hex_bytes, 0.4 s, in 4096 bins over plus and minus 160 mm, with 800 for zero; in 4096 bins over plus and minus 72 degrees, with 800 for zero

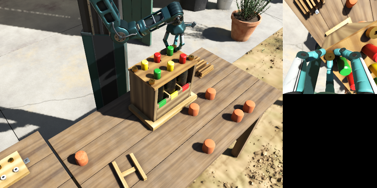R 172 746 1077, 0 100 0, -35 0 -94, 27, tips 0 -22 152, 18 11 152, -19 11 152. Base. Camera 1037, 0 72 70, 100 0 0

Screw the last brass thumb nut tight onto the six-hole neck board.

8058017FD8048066B0F3E80087A7D775D7A27B98917A97C2800800800
